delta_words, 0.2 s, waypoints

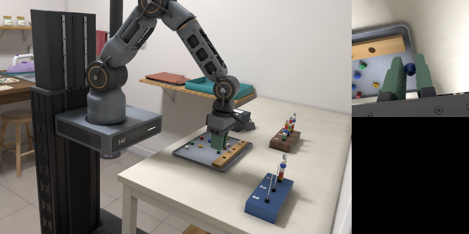R 169 380 887, -1 100 1, -55 0 -83, 17. Base. Camera 477, 3 32 95, 100 -8 0

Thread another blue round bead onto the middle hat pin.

R right 35 up 16 near 39 tipaway 0 close 6 B500500500
